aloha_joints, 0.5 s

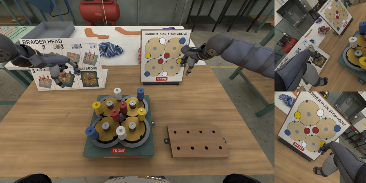R joints 89 57 -89 103 62 -64 50, 600 -260 168, 0 0 -100, 100 4 0, 51, tips 15 14 125, 24 79 126, 6 79 125, -10 40 66, -22 39 59. L joints 81 79 -68 124 82 -67 23, 468 288 227, 0 -1 -100, -92 40 0, 65, tips 15 -7 124, 24 -87 125, 7 -87 125, -10 -40 66, -22 -39 60. Torso joints 686. Base. Head 0 52. Camera 126 0 571, 62 0 -78, 0 -100 0
[1.408, 1.381, -1.195, 2.165, 1.429, -1.166, 0.410, 0.68, 0.015, -0.007, 0.124, 0.024, -0.087, 0.125, 0.007, -0.087, 0.125, -0.010, -0.040, 0.066, -0.022, -0.039, 0.060, 1.556, 0.992, -1.561, 1.802, 1.080, -1.119, 0.881, 0.53, 0.015, 0.014, 0.125, 0.024, 0.079, 0.126, 0.006, 0.079, 0.125, -0.010, 0.040, 0.066, -0.022, 0.039, 0.059, 0.686, 0.000, 0.000, 0.000, 0.000, 0.902]

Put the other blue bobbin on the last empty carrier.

[1.415, 1.287, -1.201, 2.087, 1.203, -1.304, 0.766, 0.69, 0.015, -0.006, 0.124, 0.024, -0.087, 0.125, 0.007, -0.087, 0.125, -0.010, -0.040, 0.066, -0.021, -0.039, 0.060, 1.556, 0.992, -1.561, 1.803, 1.080, -1.120, 0.881, 0.53, 0.015, 0.013, 0.125, 0.024, 0.080, 0.126, 0.006, 0.080, 0.125, -0.010, 0.040, 0.066, -0.021, 0.039, 0.059, 0.686, 0.000, 0.000, 0.000, 0.001, 0.902]
